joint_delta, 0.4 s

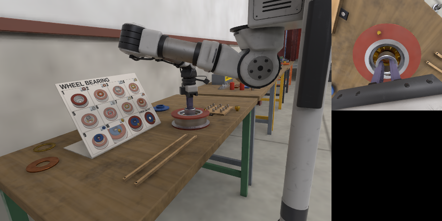R joints -26 107 97 124 80 76 39, 571 -230 77, 1 1 -100, -71 70 0, 16. Torso joints 624. Base. Camera 127 597 324, 56 -79 -25, -82 -56 -7

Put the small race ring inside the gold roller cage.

R503493512501513493497502 B500500500
